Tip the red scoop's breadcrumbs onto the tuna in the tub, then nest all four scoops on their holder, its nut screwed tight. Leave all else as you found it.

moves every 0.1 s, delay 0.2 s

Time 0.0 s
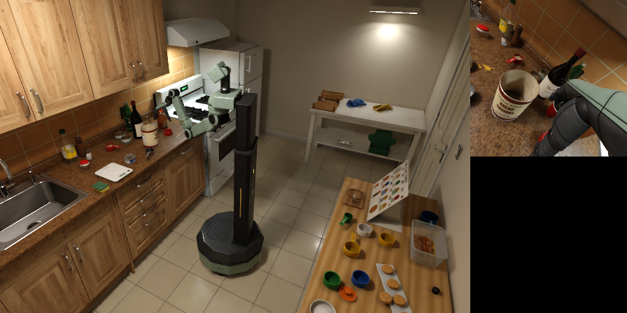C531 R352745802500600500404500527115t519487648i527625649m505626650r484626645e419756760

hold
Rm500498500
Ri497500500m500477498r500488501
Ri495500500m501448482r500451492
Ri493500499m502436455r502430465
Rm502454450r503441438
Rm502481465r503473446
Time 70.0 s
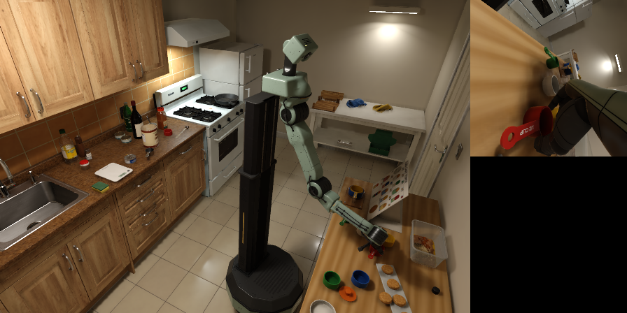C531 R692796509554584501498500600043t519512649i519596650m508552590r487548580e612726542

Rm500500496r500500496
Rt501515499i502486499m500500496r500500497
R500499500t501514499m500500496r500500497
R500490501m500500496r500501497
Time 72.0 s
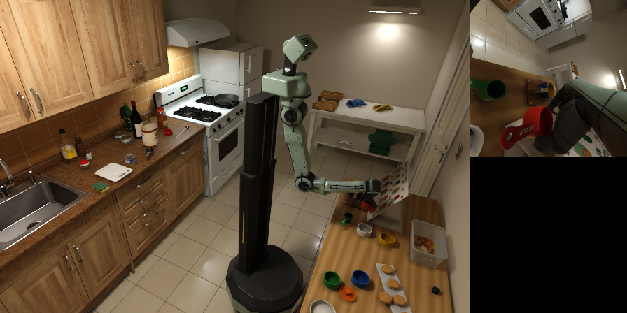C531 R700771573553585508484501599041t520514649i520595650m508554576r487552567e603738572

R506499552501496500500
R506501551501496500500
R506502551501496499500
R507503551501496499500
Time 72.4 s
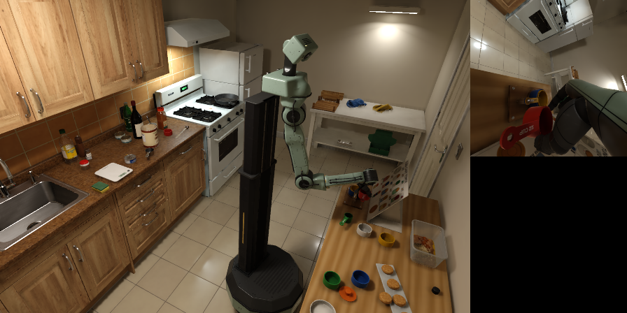C531 R703771596552585511478501598041t520514649i520595650m508554576r487552567e602738577

R507506551501496500500
R506510547501496500500
R505514540501497499500
R504516525
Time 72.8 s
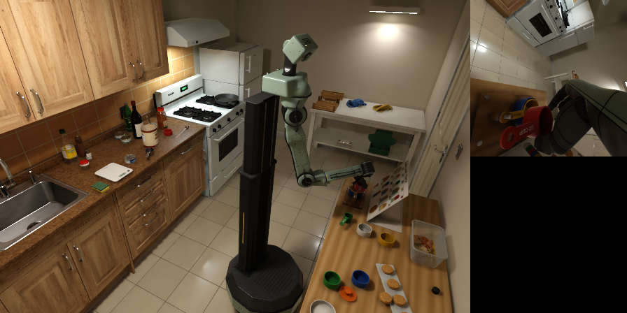C531 R706773618551585514472500596041t520514649i520595650m508554576r487552567e604738582

R502516511
R500510503
hold
R500500499500499500500
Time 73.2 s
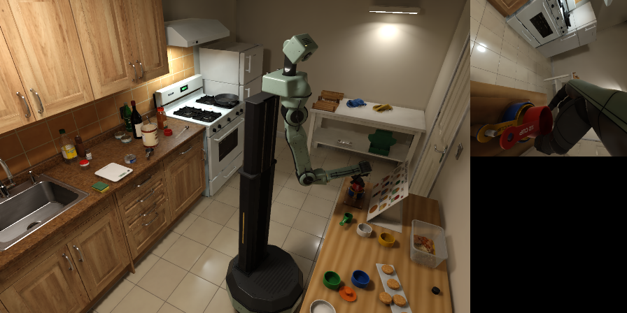C531 R707780628552584516471500596041t520514649i520595650m508554576r487552567e606738585

hold
hold
R501505499501501501500
R502510499
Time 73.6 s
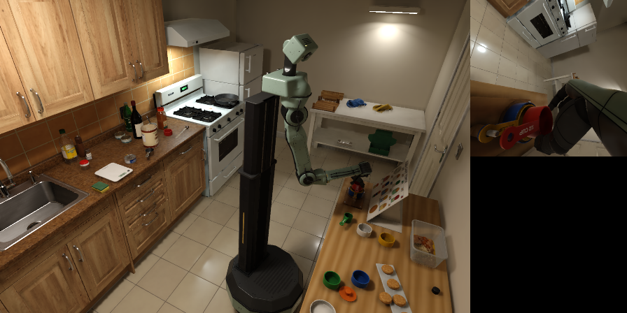C531 R707780628552584516470500595041t520514649i520595650m508554576r487552567e606738585

R501512499500501501500
R500511500
R500511500
R499512500
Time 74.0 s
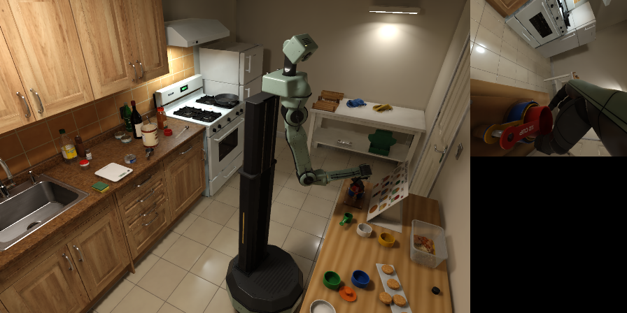C531 R708784628550585516471499596041t520514649i520595650m508554576r487552567e606737585

R499511500
R500509500
R500506500
hold
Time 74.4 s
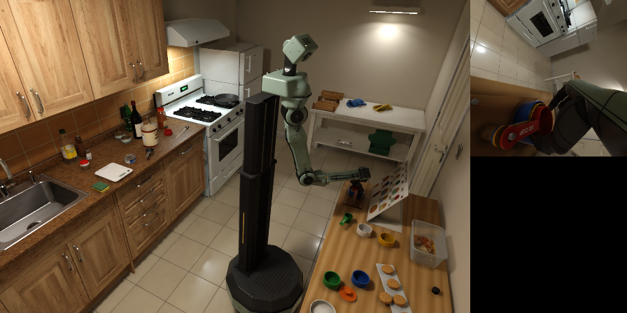C531 R708789628551585516471499596041t520514649i520595650m508554576r487552567e606738585

hold
hold
R500501500t501507500i500493500
Rt501500500i500499500
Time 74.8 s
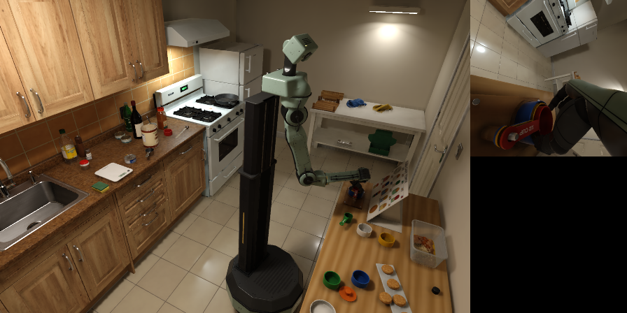C531 R708790628551585516471499596041t519514649i520595650m508554576r487552567e606738585

Rt500499500i500501500
hold
R500500500t500499500i500501500
R500498500i500501500
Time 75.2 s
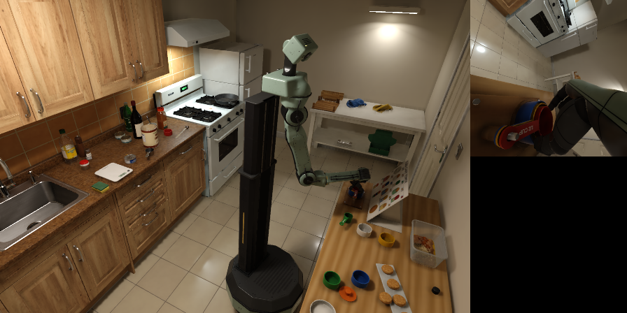C531 R708790628551585516471499596044t519512649i519596650m508554576r487552567e606738585

R499491497t501495500i501506500m500500501r500500501
R496484492t500502500i500502500m500499513r500496512
R489483480500501500500t500504500i500497500
R481485468t500509500i500491500m500499507r500498507
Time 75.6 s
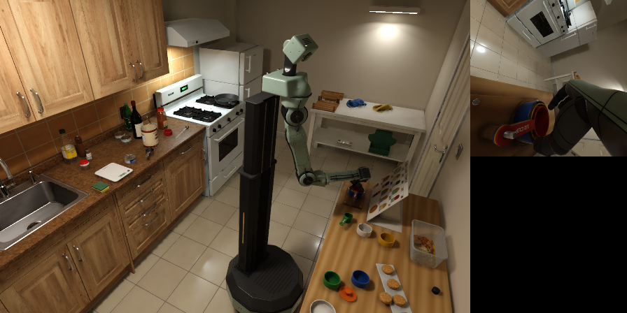C531 R707787627551585516471499596048t520509649i520600650m508554577r487552568e606738585

R477488460500501500500t500502500i500499500m500500503r500500503
R476492457
R475496456499501500500
R475498455499502500500
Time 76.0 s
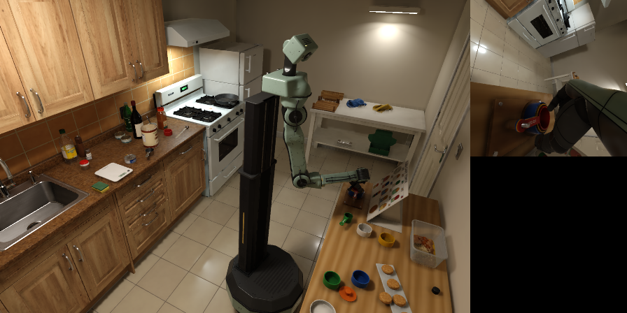C531 R699781612551584516473499596039t520516649i520595650m508552589r487548579e598740582

R475499455
R475499455499502501500
R475501455
R476503455
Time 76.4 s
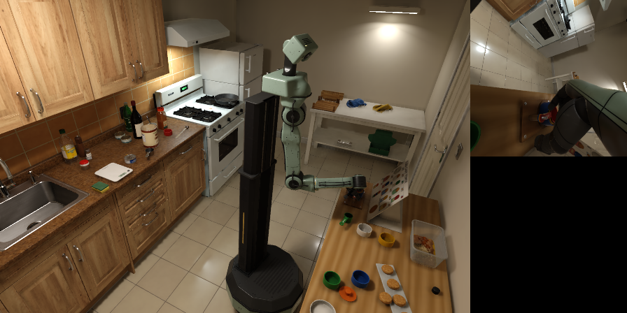C531 R687780592552584514474499597042t519514649i520597650m508552590r487548580e589741580

R477506458499501501500
R479508463499502501500
R486511475
R493512487
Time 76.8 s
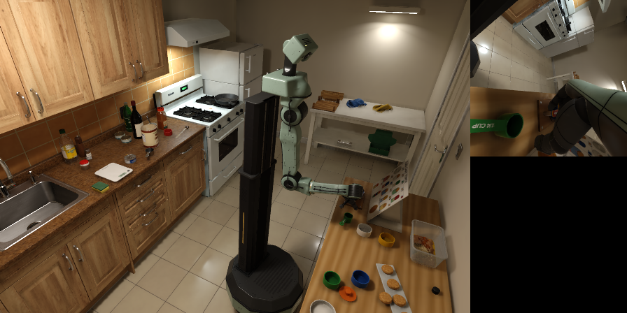C531 R676781574552584514476499597042t519514649i520597650m508552590r487548580e585741580

R498509494
hold
R500500500
hold
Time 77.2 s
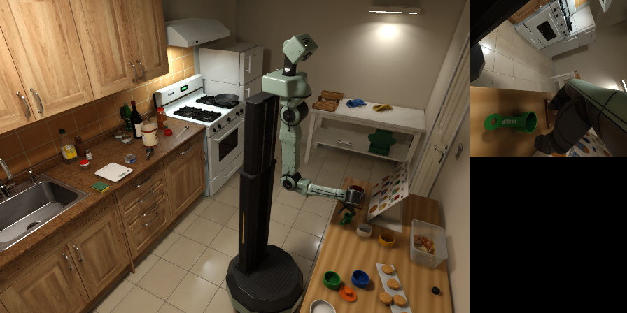C531 R673785568552585513477499597042t519514649i520597650m508552590r487548580e584741579

hold
hold
R501507499500501500500t500503500i500497500
R501514499t500502500i500498500
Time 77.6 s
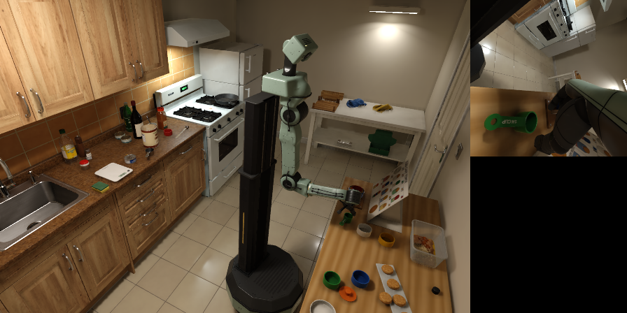C531 R673785568552585512477500597042t519514649i520597650m508552590r487548580e584741579

R500519499500501500500t500507499i500494499m500500498r500500498
R500520499t500502500i500498500m500500501r500500499
R499517500500501500500t500504500i500496500m500500501r500500501
R500513500t500503500i500496500m500500501r500500501
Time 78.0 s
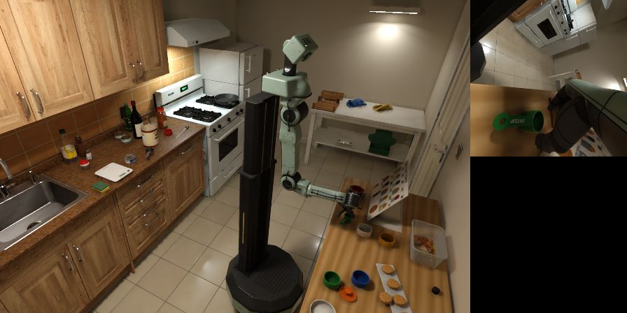C531 R674792568552585512478500598035t520519648i520593650m508552589r487548579e584741579

R500507500t500504500i500495500
R500502500t500504500i500495500
Rt500504500i500495500
Rt500499500i500499500
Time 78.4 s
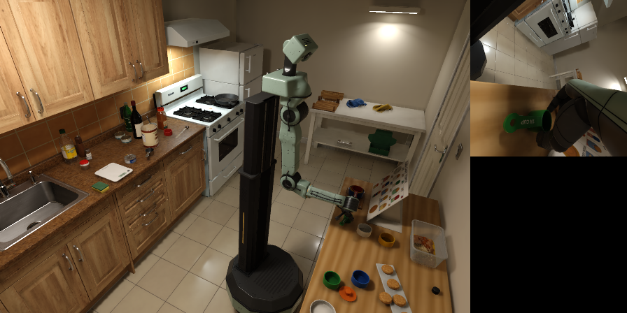C531 R674797568552585511479500598029t519522648i520589650m508552590r487548580e583741580

Rt501504499i501495499m500500499r500500499
Rt501509499i501490498m500500496r500500496
Rt501513498i501488498
Rm500500496r500500496
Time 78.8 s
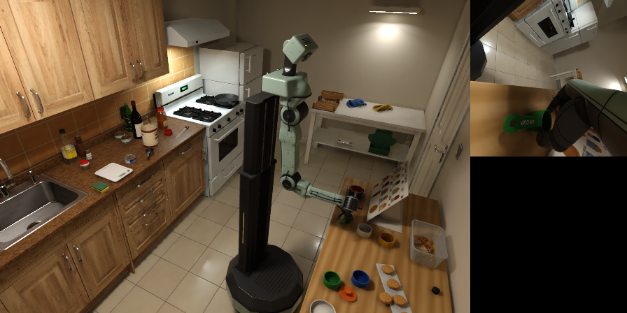C531 R674797568552585511479500598028t520523648i520587650m508552589r487548579e583741580

R500498500t501513498i502488498m500500496r500500497
R502490502m500500496r500500497
R505481505m500500496r500500497
R513474512500498500500i501487498m500500496r500501497
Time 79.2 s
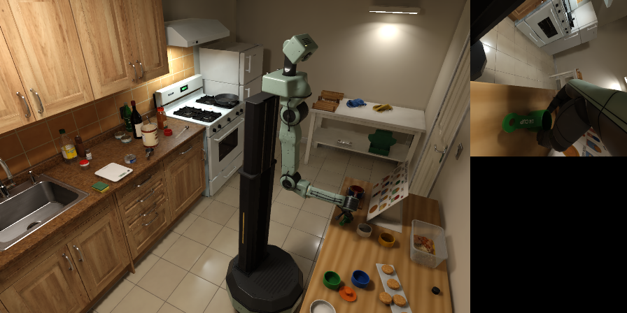C531 R674796568552585511479500598026t520524648i520586650m508552583r487548574e583741580

R522470521500496500500
R528471528500495500500m500500497r500501497
R529475533501494500500
R529478536501494499500m500501498r500501498
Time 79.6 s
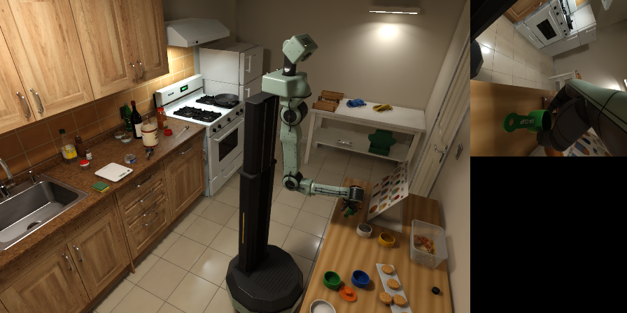C531 R681784575551585513476500597026t520524648i520586650m508552579r487549571e586741579

R528481539501495499500
R526483541501495500500m500501498r500502499
R524485543501494500500
R522487545501494499500
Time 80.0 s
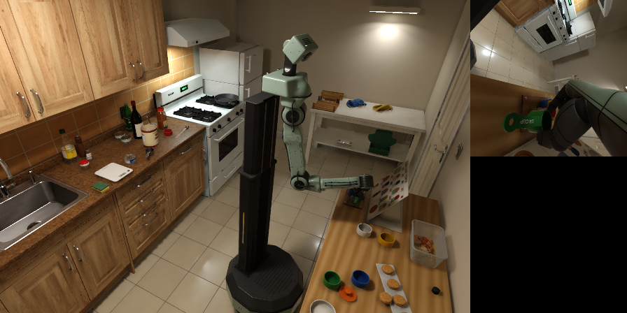C531 R693775591550585517468500595027t520524648i520586650m508553577r487550568e596740577

R520490546501495499500
R518494547501495500500
R515500546501495500500
R511510538501495499500
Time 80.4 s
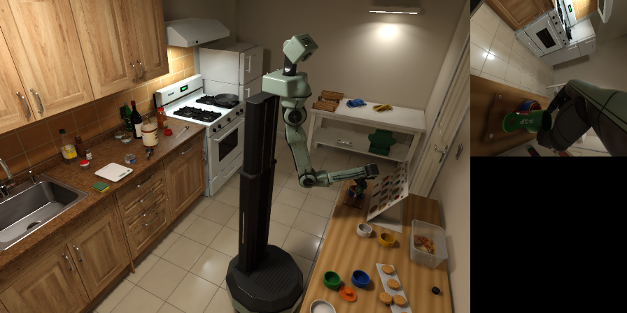C531 R703770612548585521460500592027t520524648i520586650m508554575r487552568e607737580

R508518528
R504521515501499500500
R501519504
R500511499
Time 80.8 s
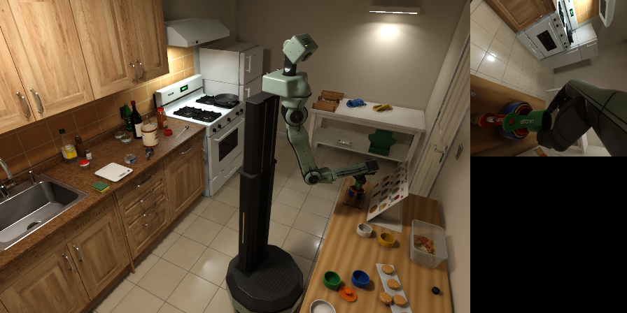C531 R708775627547585524455500589027t520524648i520586650m508554575r487552568e613735585

R499504499
hold
hold
R500504500499499501500
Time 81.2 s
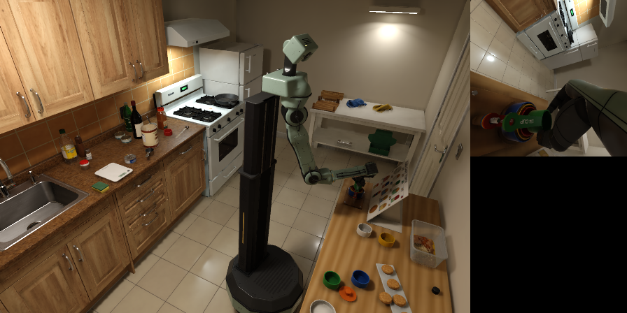C531 R708779627547585524455499589027t520524648i520586650m508554575r487552568e613735585

R499509500498499502500
R499511500
R500511500
R500511500
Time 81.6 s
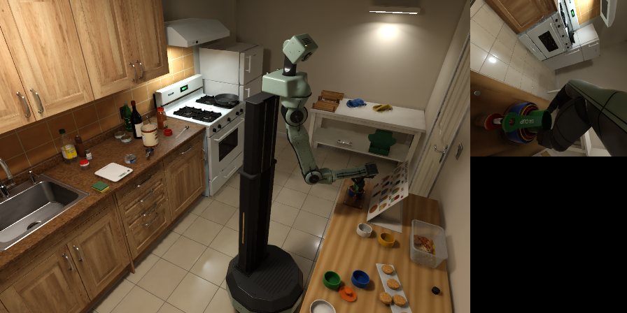C531 R707782627545586523454500589027t520524648i520586650m508554575r487552568e614735585

R499511500
R499511500
R500509500
R500505500
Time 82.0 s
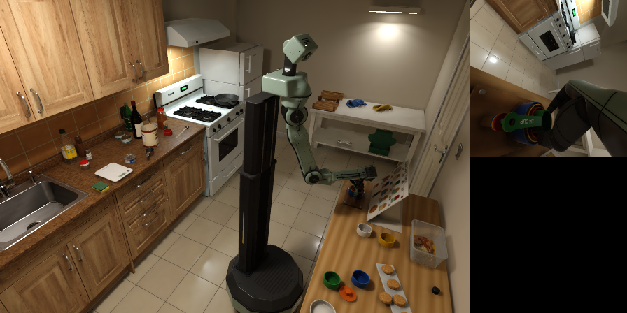C531 R707787628545586523454500589027t520524648i520586650m508554575r487552568e614735585

hold
hold
R500500500t500509498i502490498
R500501500t500503500i501497500
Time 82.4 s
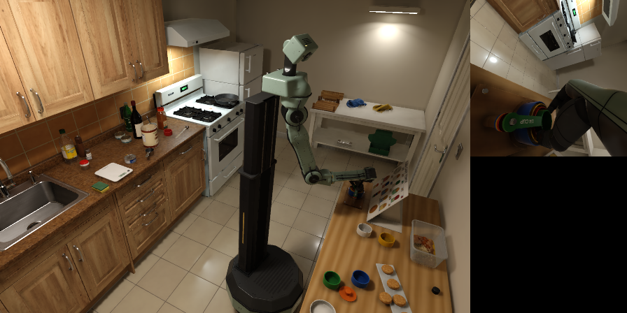C531 R707789628545586523454500589027t520524648i520586650m508554575r487552568e614735585

R500500500t500499500i500501500
hold
R500499500
R500497500t500499500i500501500
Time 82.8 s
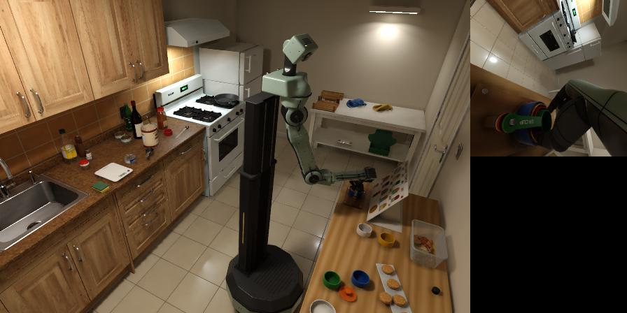C531 R707789628545586523454500589029t519522649i520587650m508554575r487552568e614735585

R500489500t500497500i500503500
R500481500t500494500i500508500m500499504r500499503
R500478500t500496500i500506500m500499507r500499506
R500481500t500499500i500503500m500500507r500499506
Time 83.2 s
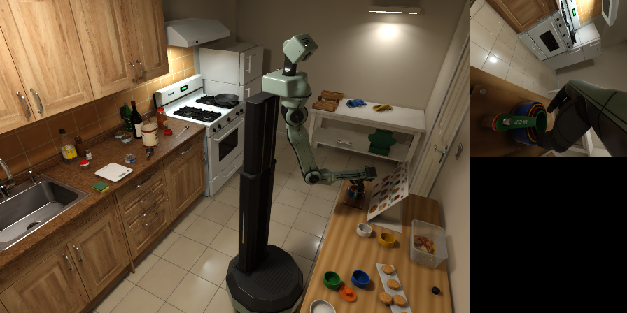C531 R707785628545586523454500589032t519520649i520590650m508554575r487552568e614735585

R500489500m500500507r500499506
Rm500500507r500498505
Rr500498505
Rm500500503
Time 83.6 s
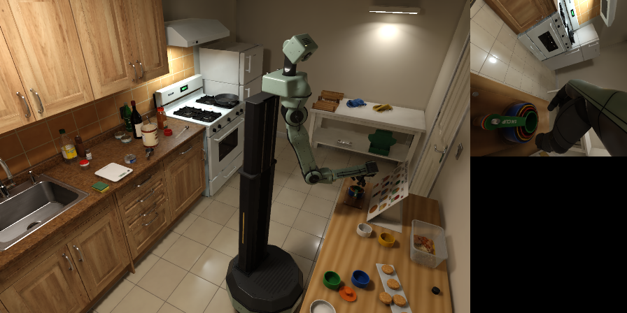C531 R707779628545586523454500589037t519518649i520595650m508553585r487550576e614735585

hold
Rt500497501i501504501m500500506
Rt500487502i504513502m499502525
Rt500477501i505524500m498526549
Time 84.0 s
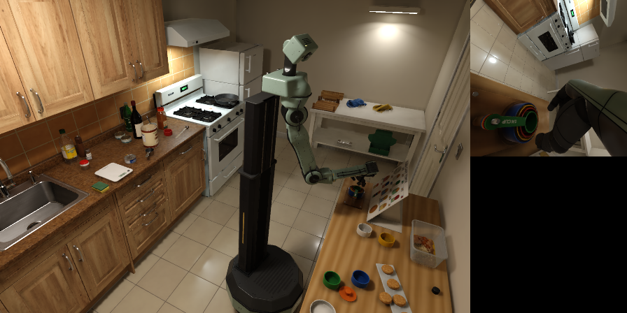C531 R707779628545586523454500589037t519518649i520595650m508553589r487548579e614735585

Rt500475498i507523498m499564552
Rt500482497i508515498m501561533
Ri506507498m502545509
Ri503503499m502519500
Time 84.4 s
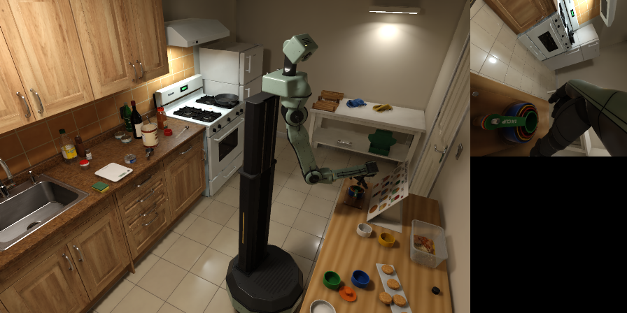C531 R707779628545586523454500589096t519493649i526620650m506595648r487548579e614735585

Rm501509499
Rt500501501i500501500m500497500
R500499497500504500500t500505502i500497500m500492500
R499498494500508501500t500508501i500493500m500489500
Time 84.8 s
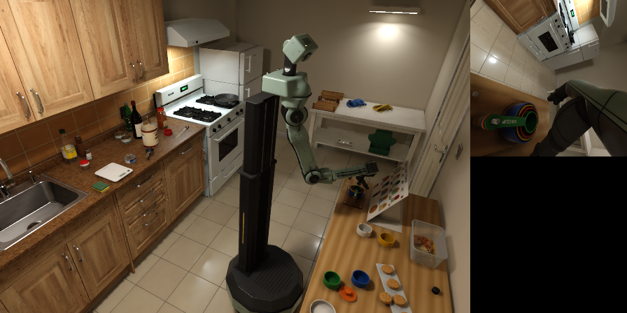C531 R707779628545586523454500589115t519487647i531622650m508625650r487548579e614735585

R498498490499513502500t500510501i500491500m500489500
R498499486499519503500t500510500i500491499m500489500
R497498483499524504500t500510500i500491500m500489500
R497498480499527504500t500510500i500491500m500489500
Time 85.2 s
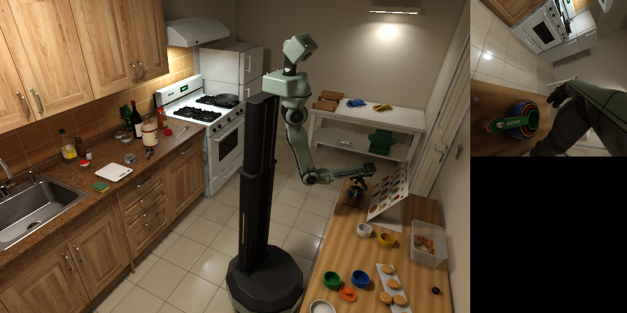C531 R707778624546587515468500595096t519497649i530613651m508611650r487548579e610736585

R498498479500529504500t500511500i500490500m500489500
R498498479500529504500t500510500i500490500m500489500
R498497479500529504500t500510500i500490500m500490500
R498498478501529504500t500509500i500490500m500495500
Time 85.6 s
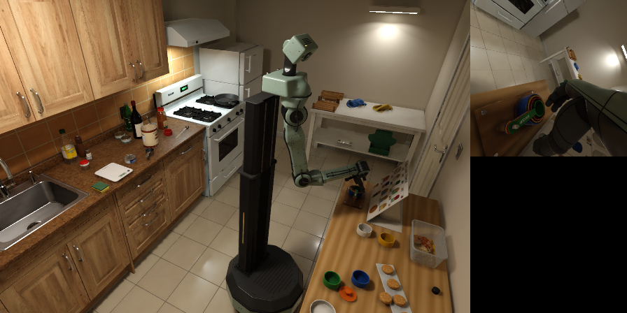C531 R706778614542591496510500599070t519510649i530600650m508597650r487548579e600739584

R499498478502529504500t500510500i500495500m500496500
R499498478502529504500t500503500i500495500
R499499478502529503500t500503500
R499499477502529503500m500498500
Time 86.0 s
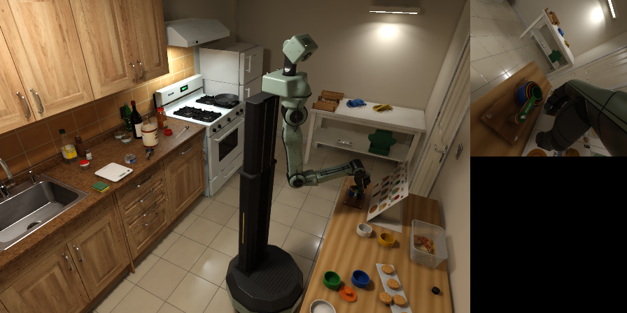C531 R705777604530594482553499585049t519522649i530590650m508589650r487548579e592741584

R499498477502529503500t500506499i500496499m500497499r500500498
R499498477503529503500t500502500i500500499m500500499r500500501
R499499477503529502500i500501500m500501500r500500501
R499499476503529502500t500499500
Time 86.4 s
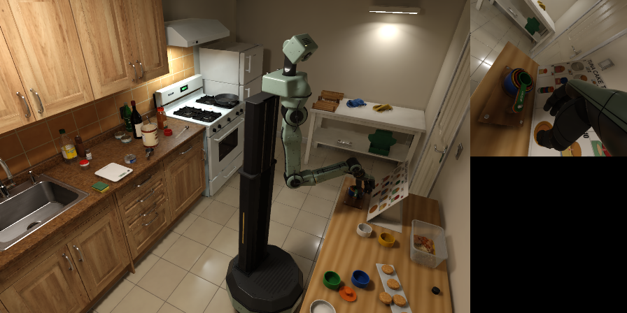C531 R703776593516596476584500554042t519525649i530586650m508586649r487548579e588741584

R498500476504529502500
R498500476504529501500
R498500475504529500500
R498500475504529500500
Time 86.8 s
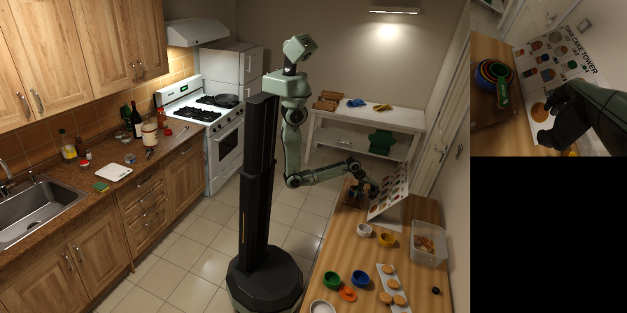C531 R702776583503598479599500512044t519525649i530588650m508588650r487548580e588741584

R498500475504529500500
R498500475503529499500
R498501476503529499500
R497502476504529499500
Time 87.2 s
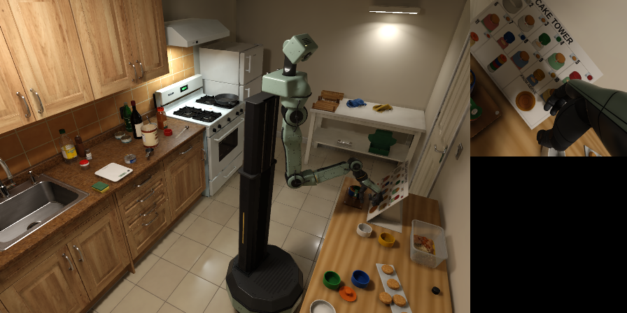C531 R701776572496599487595500468044t519525649i530588650m508588650r487548580e590741584

R497503475503529498500
R497503475503529497500
R497505476502528497500
R497506478502527498500
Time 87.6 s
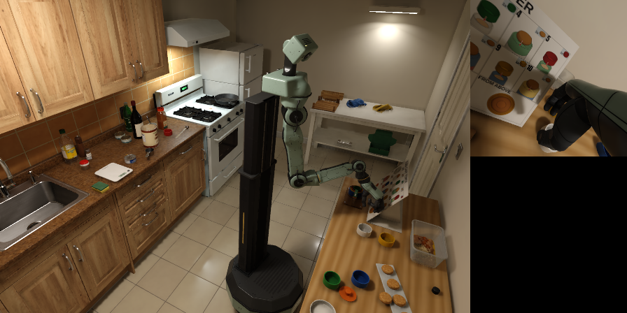C531 R700777561495600495571500430044t519525649i530588650m508588650r487548580e593740583

R497508481502524498500
R498511484501519498500
R499514490500512498500
R499514495499506499500
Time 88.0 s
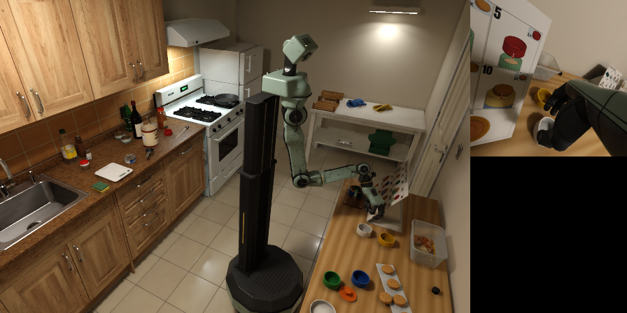C531 R698780552499600500539501408044t519525649i530588650m508588650r487548580e598739583

R499510498
hold
hold
hold
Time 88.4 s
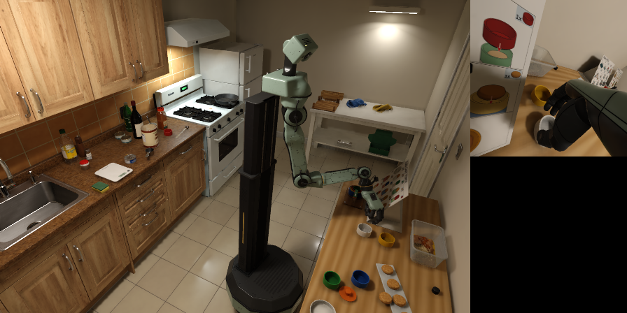C531 R698785550500600500531500405044t519525649i530588650m508588650r487548580e599739582

B503500497
B511500489
B523500478
B535499467
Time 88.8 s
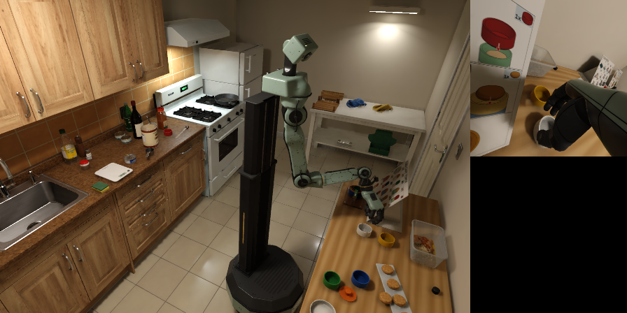C531 R698784549500600499531499405044t519525649i530588650m508588650r487548580e599739582

R502502496 B544498458
B550498453
R500500498501501500500 B554498451
B555498449
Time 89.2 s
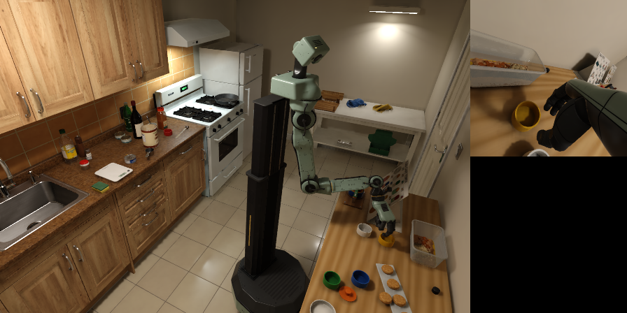C531 R704785522500600499520499402044t519525649i530588650m508588650r487548580e608739569

B551498451
B545498457
R499500501 B537499465
B527499476
